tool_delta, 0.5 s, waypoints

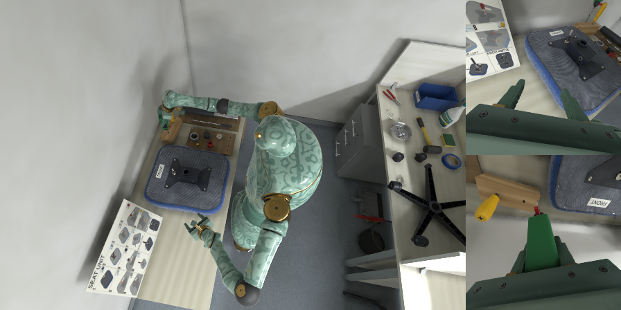R -367 1260 882, -42 90 -9, 21 0 -98, 42. L -151 1331 319, -51 64 57, 75 1 66, 72. Base. Camera 1517, 4 88 47, 100 -4 0

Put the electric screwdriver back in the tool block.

R499445510521500544492 L500501500
